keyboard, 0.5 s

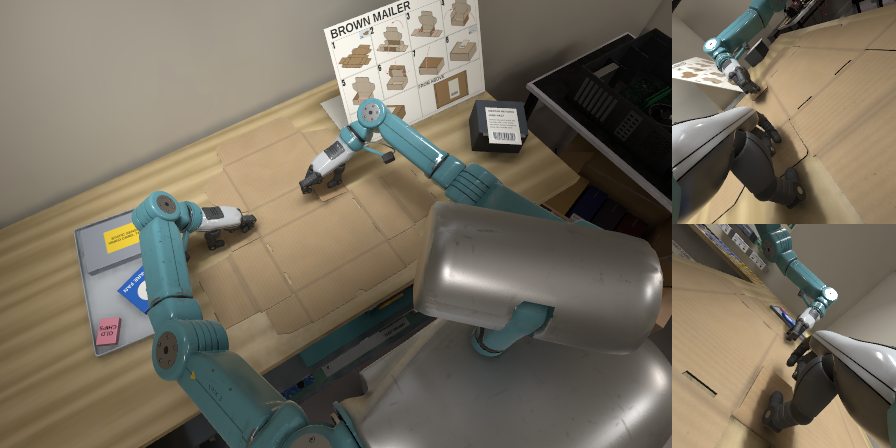R -55 899 602, -29 94 -17, -80 -34 -50, 29, tips 16 17 107, 16 77 107, 6 44 74. L -249 916 483, 3 100 2, -85 4 -52, 28, tips 16 -16 107, 16 -76 107, 6 -44 74. Base. Camera 913, -1 87 49, 100 1 0

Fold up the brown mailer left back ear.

L> d6 r11 w4 i6 l9 thumb 0 -1 0 index 0 -1 0
